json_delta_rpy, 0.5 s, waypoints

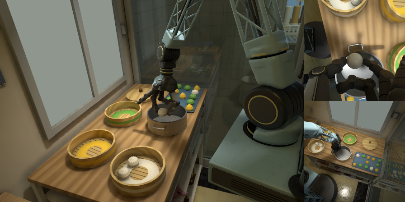R 526 -69 148, 3 20 -98, 100 2 4, 45, tips 0 -34 175, 30 129 153, 0 34 179, -30 -25 119. Camera 11 672 654, 55 -70 -45, -81 -58 -8

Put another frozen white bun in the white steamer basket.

{"arm": {"position": {"x": -51.0, "y": 201.6, "z": 0.9}, "rotation": {"roll": 0.7, "pitch": 0.1, "yaw": 14.2}, "grip": 0.20, "thumb": {"thumb_x": 0.0, "thumb_y": 4.5, "thumb_z": -1.1}, "index": {"index_x": 0.0, "index_y": 0.2, "index_z": -0.2}, "middle": {"middle_x": 0.0, "middle_y": -5.5, "middle_z": -0.8}, "ring": {"ring_x": 0.0, "ring_y": 0.1, "ring_z": 0.0}}}
